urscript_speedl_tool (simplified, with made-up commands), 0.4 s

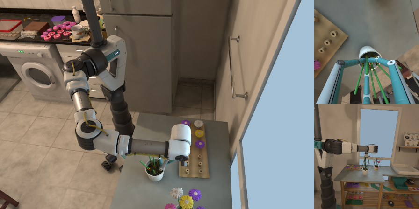R -22 1001 524, -29 96 7, -95 -28 -16, 1, tips 0 -7 199, 7 5 199, -4 3 199. Base. Camera 1127, -4 73 68, 100 5 0

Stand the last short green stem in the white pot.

speedl(in_tool([-0.001, 0.002, -0.019, 0.00, 0.00, 0.00]), a=5)
rq_move(247)
set_thumb([0.000, -0.022, 0.005])
set_index([0.022, 0.016, 0.008])
set_middle([-0.013, 0.008, 0.003])
set_base([0.000, 0.000, 0.000])
